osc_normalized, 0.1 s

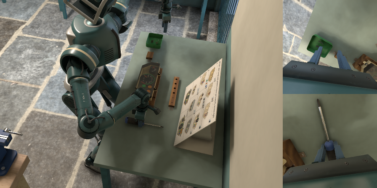R 365 -209 16, 0 0 -100, 18 -98 0, 27. L 270 448 152, 1 -1 -100, 46 -89 1, 48. Base. Camera 668 -1095 1256, -22 64 -74, 93 35 3

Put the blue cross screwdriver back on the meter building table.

[0.000, 0.000, 0.000, 0.000, 0.000, 0.000, 0.65, 0.000, 0.000, 0.000, 0.000, 0.000, 0.000, 0.13, 0.000, 0.000, 0.000]
